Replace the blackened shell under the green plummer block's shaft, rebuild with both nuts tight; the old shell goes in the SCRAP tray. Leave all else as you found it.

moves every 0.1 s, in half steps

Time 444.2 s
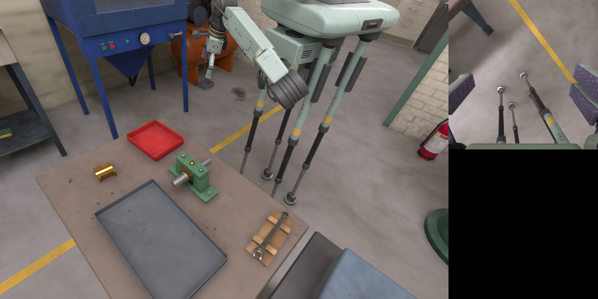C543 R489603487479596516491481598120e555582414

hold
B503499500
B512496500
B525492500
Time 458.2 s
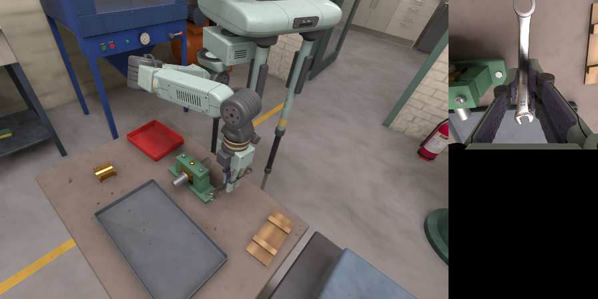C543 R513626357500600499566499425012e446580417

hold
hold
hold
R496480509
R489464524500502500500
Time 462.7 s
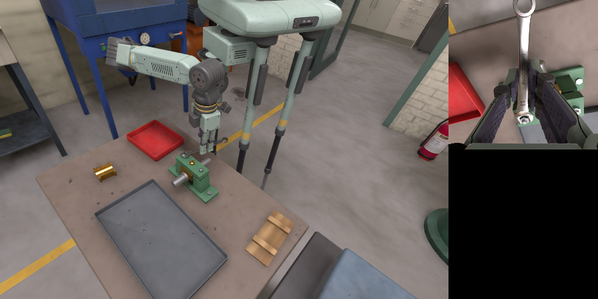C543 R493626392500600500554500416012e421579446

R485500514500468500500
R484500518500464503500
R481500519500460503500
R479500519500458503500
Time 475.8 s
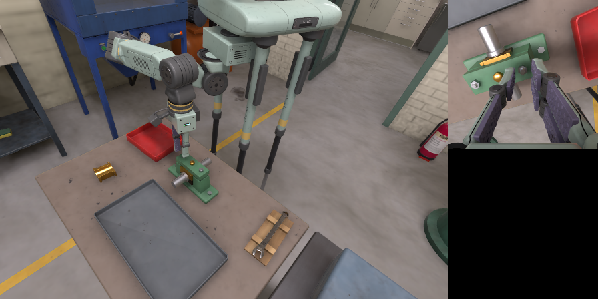C543 R477620382500600500454500589021e420576450

R500500500
hold
hold
hold
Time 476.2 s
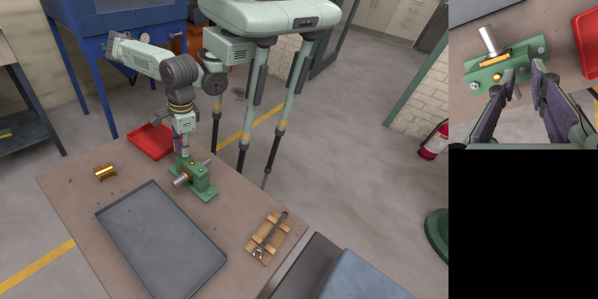C543 R477620382500600500454500589022e420576450

R501510498
R501520498
R501524498
R500520500
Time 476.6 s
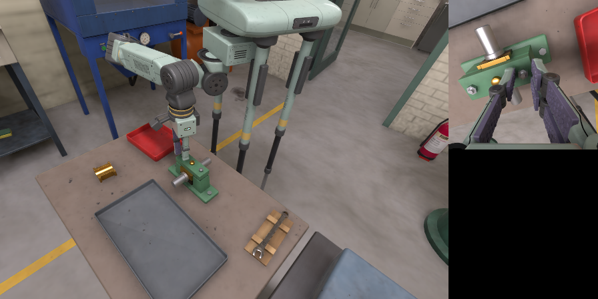C543 R477624382500600500454500589021e420578450

R500512500
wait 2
R500502500
R500498500500500500490
R500498500500500500490
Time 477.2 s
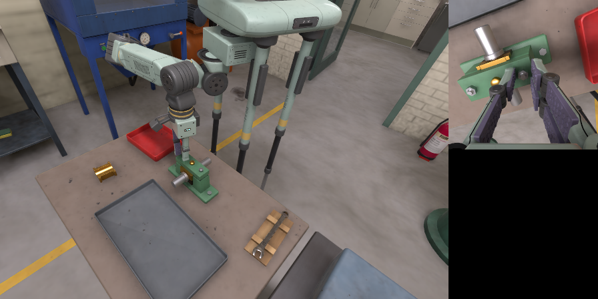C543 R477624382500600500454500589019e420578450

R500498500500500500487
hold
hold
hold
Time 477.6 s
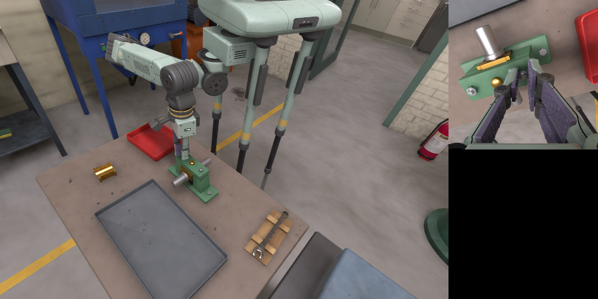C543 R477624382500600500454500589012e420578450

R499500502500492500500
R499498502500454500490
R499498502502412501500
R500498500502388501500e492548474
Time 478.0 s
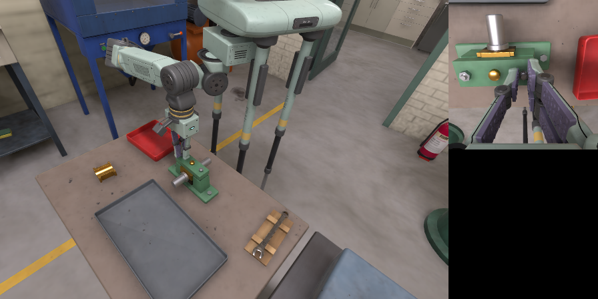C543 R477624382500600500422500563011e419581448

R499498502500384500500e495532484
R499498502500386500500e498510496
R499498502500384500500e502492504
R499498502500384500500e500502500
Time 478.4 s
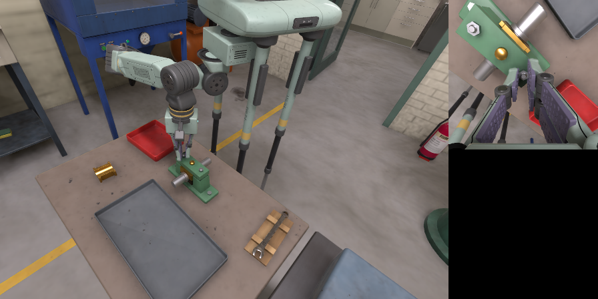C543 R478624382500600500401500485011e418585446

R499498502500382500500e500496503
R500498500500386500500e500504497
R500498500500384500500e500498500
R500498500500384500500e500504497
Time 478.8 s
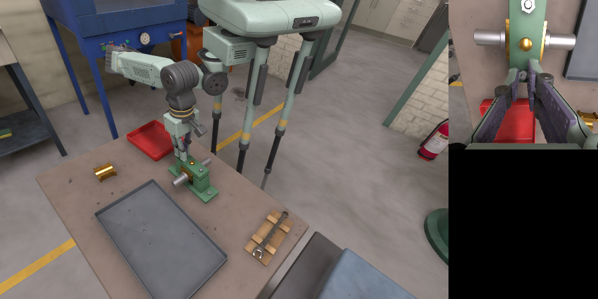C543 R477624382500600500444500417011e418585446

R500498500500382500500e500494503
R500498500500386500500e500504497
R500498500500384500500e502494501
R500498500500382500500e501506496
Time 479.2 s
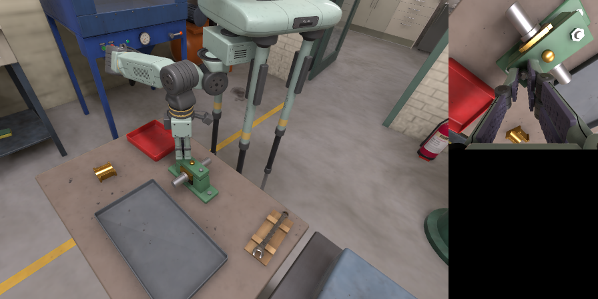C543 R477624382500600500523500403011e418585446

R500498500500382500500e502494501
R500498500500384500500e503496500
R500498500500384500500e503490502
R500498500500386500500e501500498
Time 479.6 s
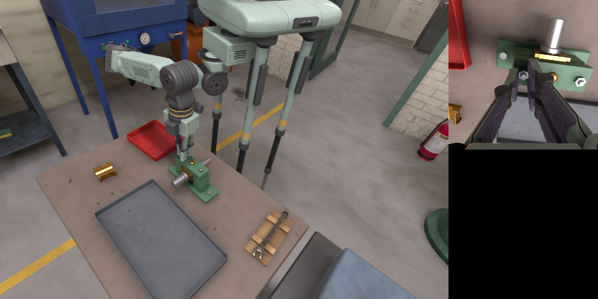C543 R477624382500600500587500451011e418585447

R500498500500382500500e500498500
R502498501500384500500
R502498501500392500500e500510493
R502498501500430500500
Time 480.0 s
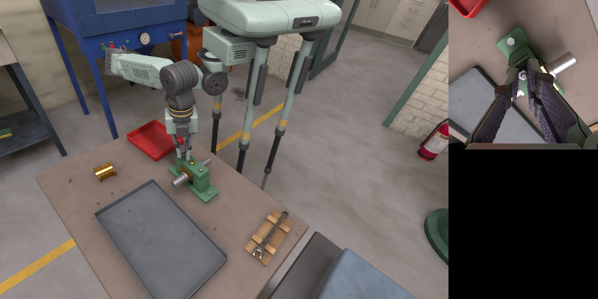C543 R477624382500600500596500527011e418587446

R502498501500472500500
hold
R502498501500500500500
R502498501500500500510
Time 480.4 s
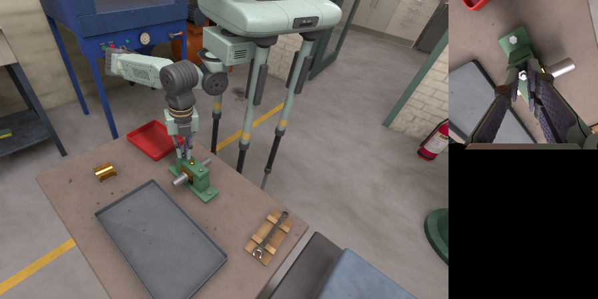C543 R477624382500600500595500532011e418587446

hold
hold
R500500500
R500500500500508500500
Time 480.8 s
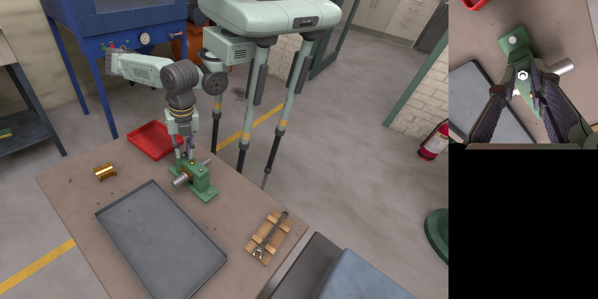C543 R477624382500600500595500532021e418587445

R500496500500550500500
R500492500500594500500
R500494500500616500500e512444524
R498498499500620500500
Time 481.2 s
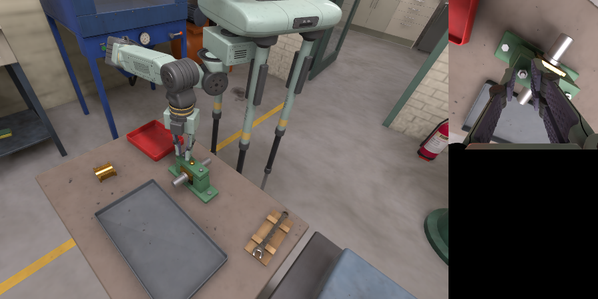C543 R478623382500600500595500468021e420580448

R498500499500622500500e506474512
R500500500500624500500e502492504
R500500500500624500500e500500500
R499500502500622500500e497508498
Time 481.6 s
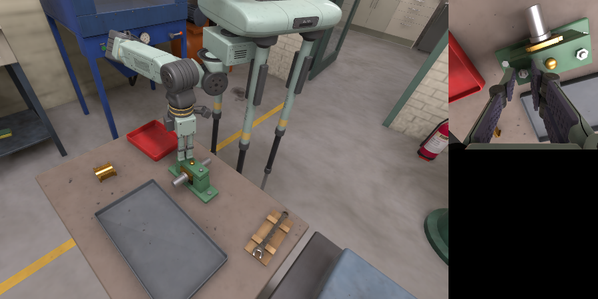C543 R477622382500600500536500407021e421576450

R500500500500620500500e497502500
R500500500500622500500e500502500
R500500500500624500500e502498501
R500500500500620500500e500498503
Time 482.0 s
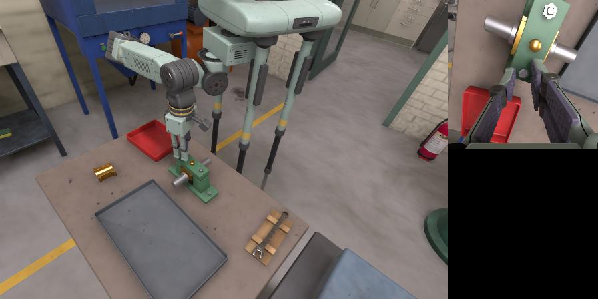C543 R477622382500600500452500412021e420576450

R500500500500624500500e500500500
R500500500500622500500e500496503
R500500500500622500500e500500500
R500500500500622500500e498506496
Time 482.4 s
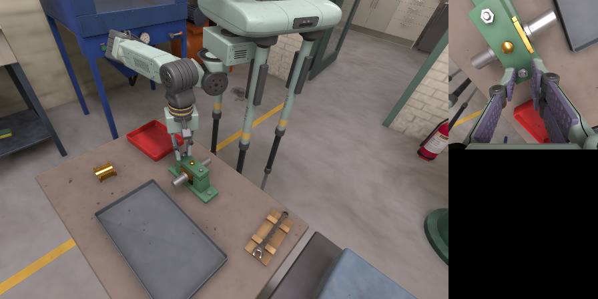C543 R477622382500600500402500480021e421576450

R500500500500622500500e500500500
R500500500500624500500e498504499
R500500500500622500500e502496501
R500500500500624500500e501500498
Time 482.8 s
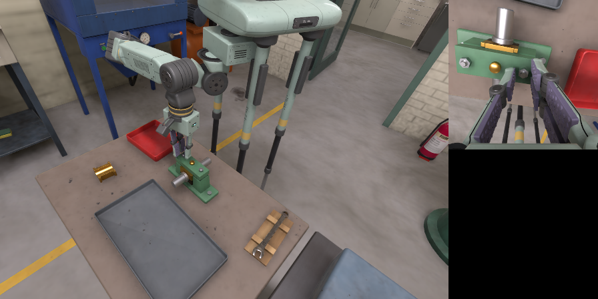C543 R477623382500600500422500563021e420576450

R500500500502622501500e502496501
R500500500500622500500e500500500
R500504500500620500500e498508496
R500508500500614500500e499500502
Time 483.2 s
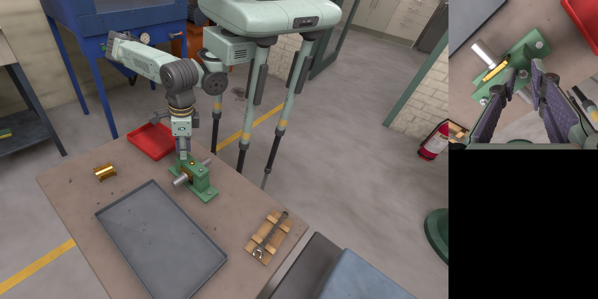C543 R477623382500600500497500600021e420576450

R500508500500576500500e502492504
hold
hold
R500500500500500500500
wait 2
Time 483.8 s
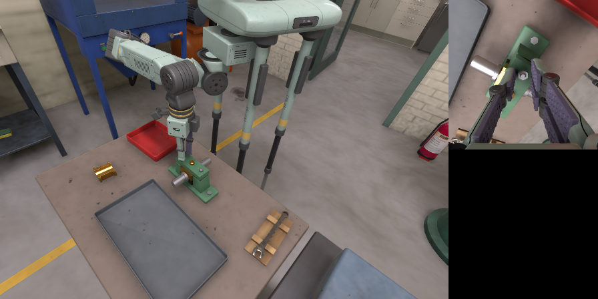C543 R477624382500600500520500598021e420575451

R500500500500500500489
hold
hold
hold
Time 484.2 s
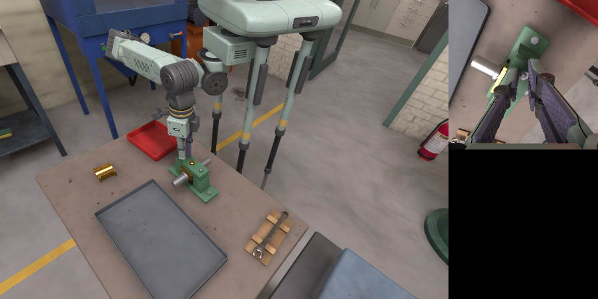C543 R477624382500600500520500598012e420575451

R500498500500492500497
R500498500500450500500
R500498500500406500497
R500498500500384500500e489550477
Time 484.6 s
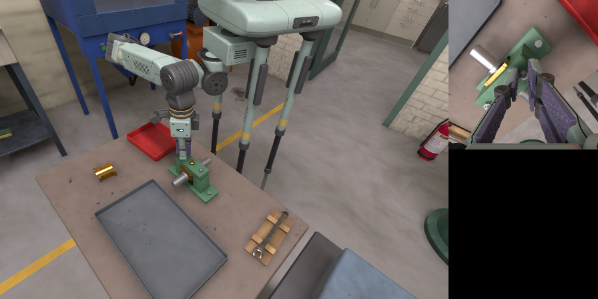C543 R477624382500600500487500599012e419579449

R502498501500380500500
R499498502500380500500e497520490
R499498502500378500500e500504497
R499498502500378500500e502496501
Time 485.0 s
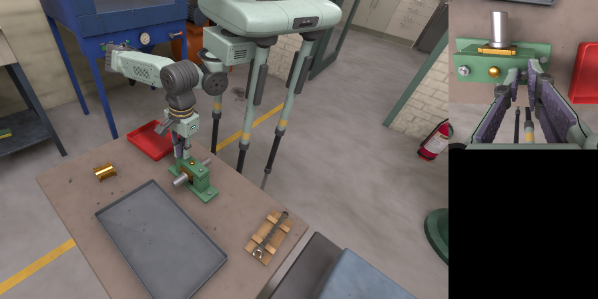C543 R477624382500600500416500555012e418585446

R499498502500378500500e501502498
R500498500500378500500e500498500
R500498500500376500500e502494501
R500498500500380500500e500498500
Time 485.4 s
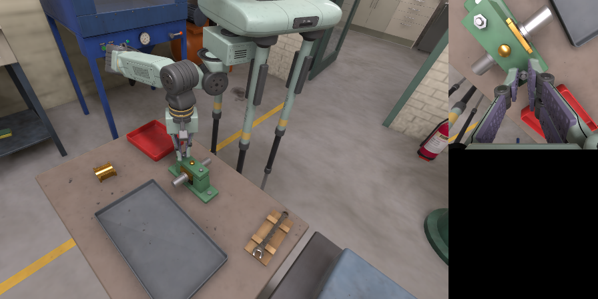C543 R477624382500600500404500472012e418585447

R500498500500376500500e500500500
R500498500500378500500e500504497
R500498500500378500500e500494503
R500498500500378500500e500504497
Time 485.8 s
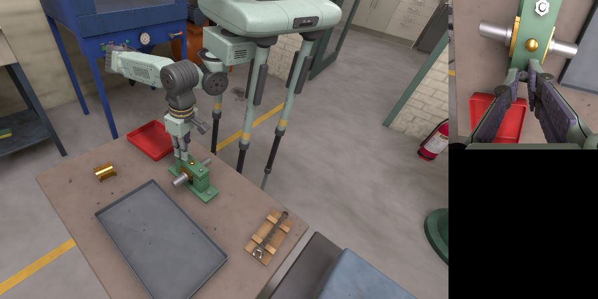C543 R477624382500600500461500408012e418585446

R500498500500378500500e500500500
R500498500500376500500e500502500
R500498500500380500500e500494503
R500498500500380500500e500504497
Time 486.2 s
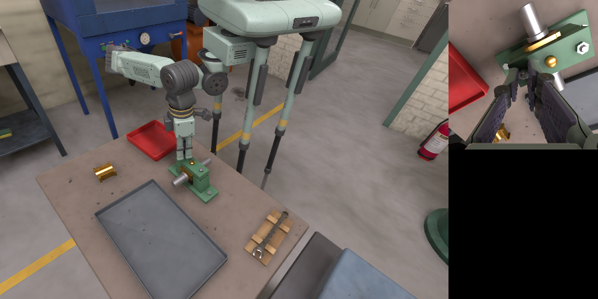C543 R477624382500600500544500410012e418585446

R500498500500378500500e500498500
R500498500500378500500e502496501
R500498500500378500500e502496501
R500498500500378500500e500502500
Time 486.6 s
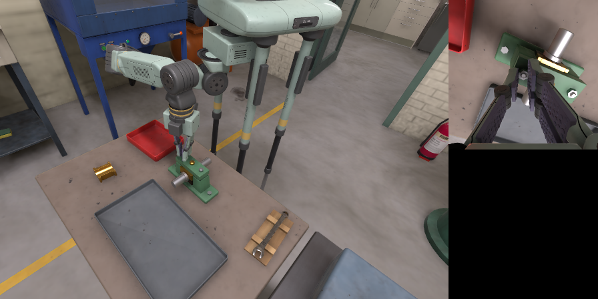C543 R477623382500600500597500477012e418585446

R502498501500388500500e500500500
R502498501500424500500
hold
hold
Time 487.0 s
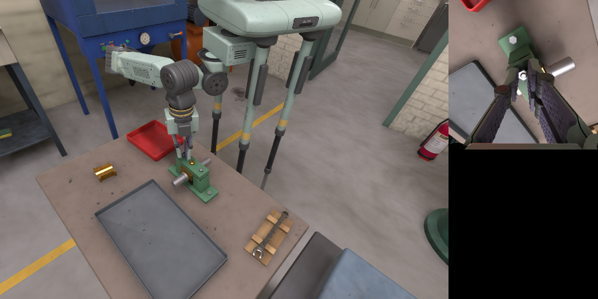C543 R477623382500600500595500530012e418585446

R502498501500500500500
hold
R502498501501500498510
hold
hold
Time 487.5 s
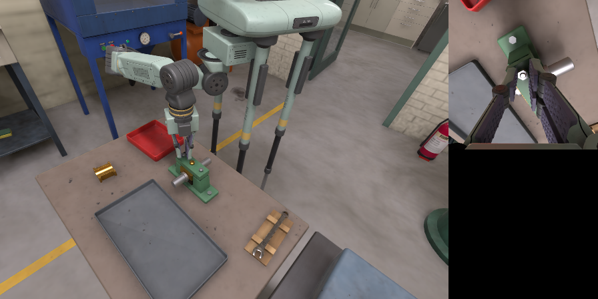C543 R478623382500600500595500531019e418586446

R500500500
R498500499500508500500
R498496499500550500500
R500492500500594500500e510452520
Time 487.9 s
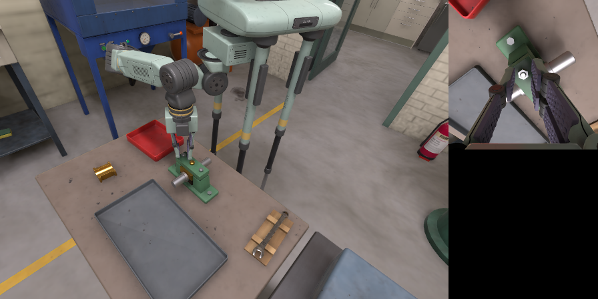C543 R477623382500600500600500508022e419584447

R500494500502618501500
R499498502500620500500e508466516
R500500500500622500500e504480511
R500500500500622500500e500496503
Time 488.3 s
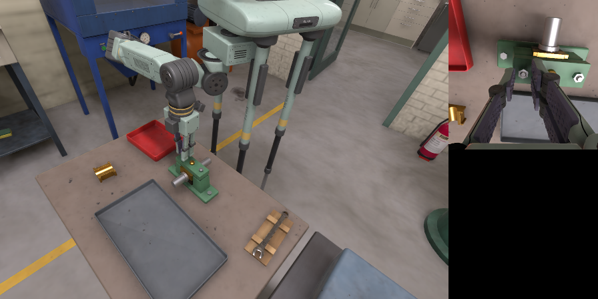C543 R477622382500600500571500430022e420576450

R500498500500624500500e502496501
R500500500500624500500e498504499
R499500502500622500500e498508496
R500500500500624500500e500500500
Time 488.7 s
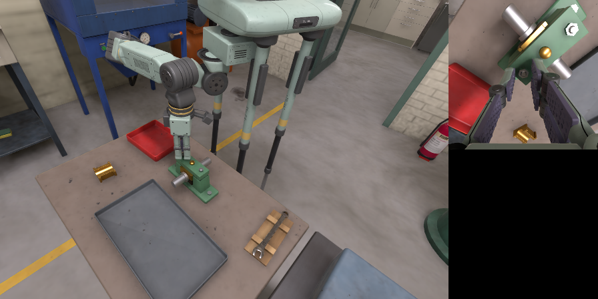C543 R477622382500600500492500400022e420576450

R500500500500624500500e500500500
R500500500500622500500e502496501
R500500500500620500500e500500500
R500500500500622500500e498508496
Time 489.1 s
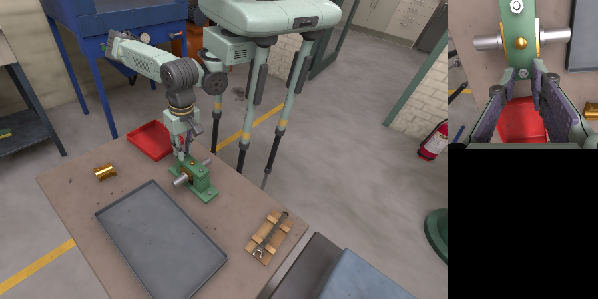C543 R477622382500600500418500442022e420576450

R500500500500622500500e501500498
R500500500500624500500e501500498
R500500500502624501500e502496501
R500500500500622500500e502496501
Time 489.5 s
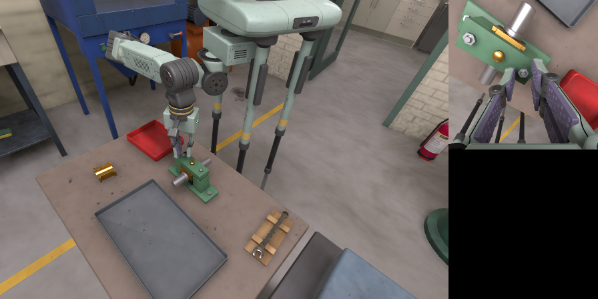C543 R477622382500600500404500527022e420576450

R498500499500620500500e500500500
R500500500500620500500e498504499
R500500500500622500500e500504497
R500500500500624500500e500504497
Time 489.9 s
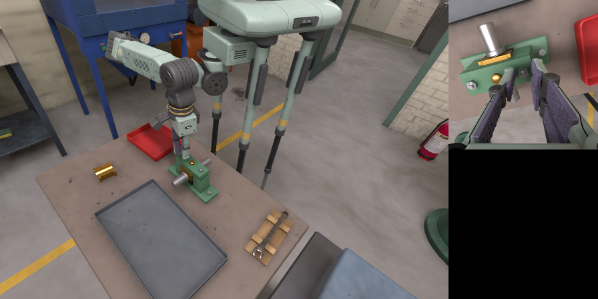C543 R477622382500600500457500590022e420576450

R500504500500622500500e500496503
R500508500500616500500
R500506500500574500500
R500502500500530500500
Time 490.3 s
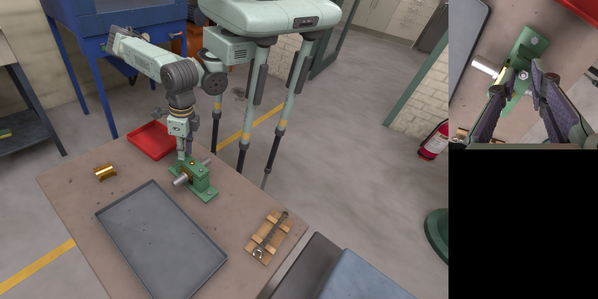C543 R477623382500600500521500598022e421573452

hold
hold
R500500500500500500488
hold
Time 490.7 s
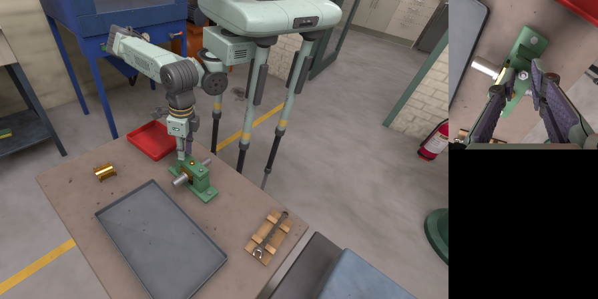C543 R477623382500600500522500598020e421573452

R500500500
hold
hold
hold
R500500500500492500496
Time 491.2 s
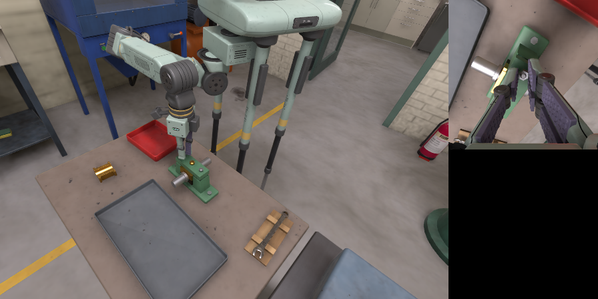C543 R477623382500600500522500598013e421573452

R500500500500452500500e492528487
R500500500500408500500
R500500500500382500500
R500500500500378500500
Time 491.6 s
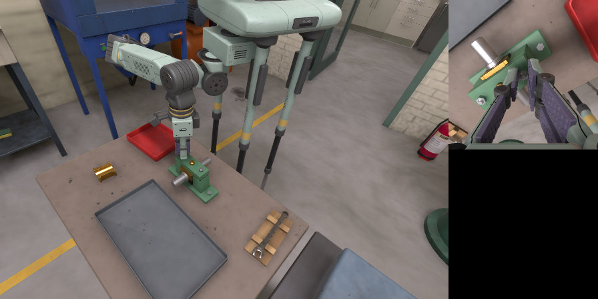C543 R477623382500600500469500595012e419580449

R500500500500376500500
R500500500501378498500e497520490
R502500501501378498500e498504499
R502498501500378500500e500500500
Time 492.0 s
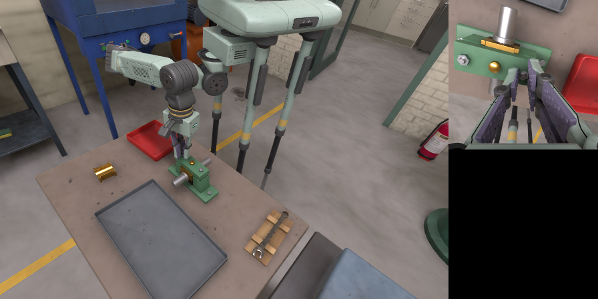C543 R477623381500600500407500538012e419585446

R499498502500376500500e500496503
R499498502500378500500e498504499
R499498502500378500500e499498502
R499498502500378500500e498504499
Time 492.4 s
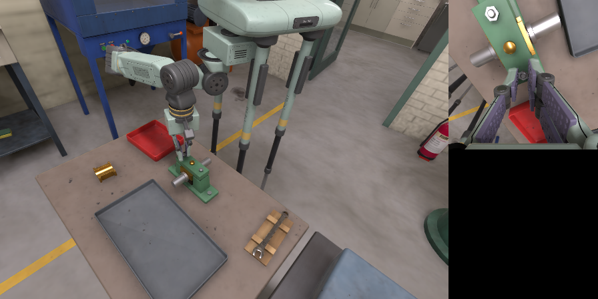C543 R477623381500600500412500453012e418585446

R499498502500378500500e500496503
R499498502500378500500e502496501
R499498502500378500500e500494503
R499498502500378500500e501502498
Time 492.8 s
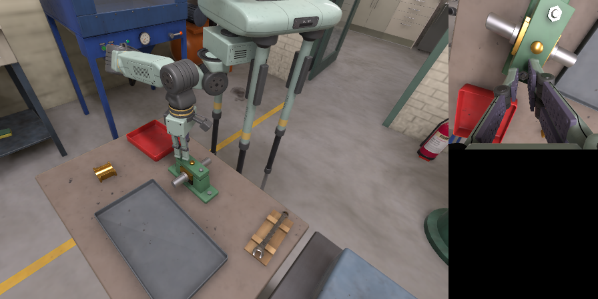C543 R478623382500600500479500402012e418585446

R499498502500378500500e500500500
R500498500500378500500e502494501
R498498499500378500500e500498500
R498498499500376500500e500500500
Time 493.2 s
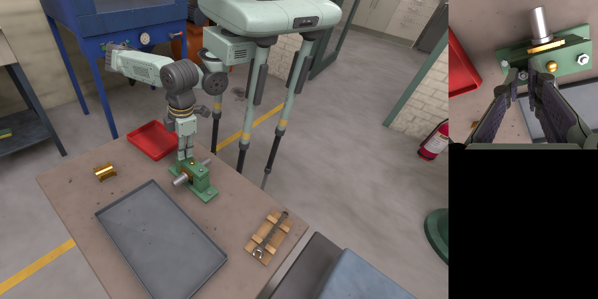C543 R477623382500600500561500420012e418585446

R498498499500376500500e500506497
R500498500500380500500e500494503
R500498500500378500500e500504497
R500498500500388500500
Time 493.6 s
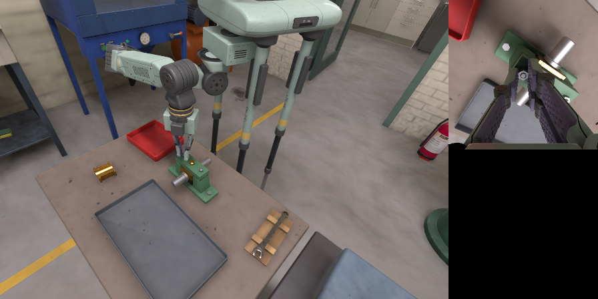C543 R477623382500600501599500485012e419585446

R500498500500424500500
hold
hold
hold
hold
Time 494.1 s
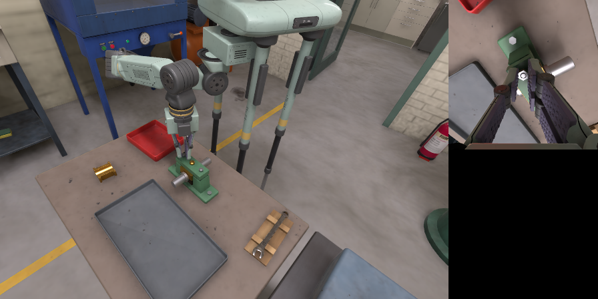C543 R477623382500600501596500528012e418588444

hold
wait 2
R502498501498500499510
R502498501498500499509
hold
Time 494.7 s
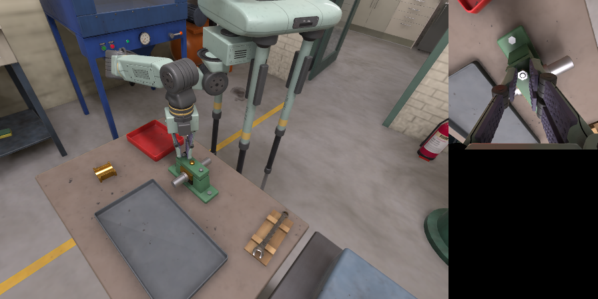C543 R478623382500600500596500528020e418588445

hold
hold
hold
R500498500502526501500
R500494497502572501500
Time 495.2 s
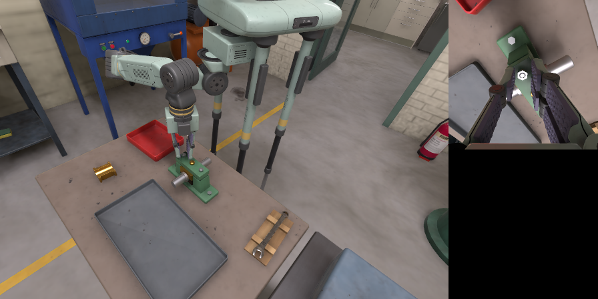C543 R478623382500600500598500522021e418587445

R500492497500608500500
R500494500500618500500e509446529
R499498502500624500500
R499500502500622500500e505474514
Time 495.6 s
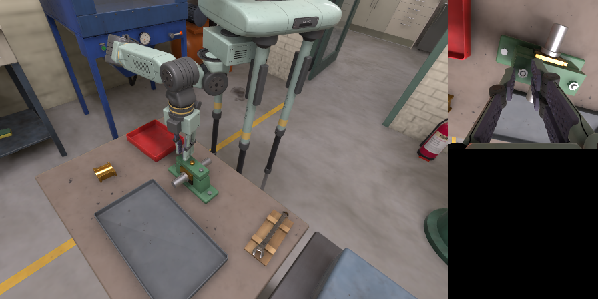C543 R478622382500600500589500455021e420577449

R500500500500624500500e502488507
R501502498500622500500e500498500
R500500500500624500500e500500500
R502500501500622500500e499500502
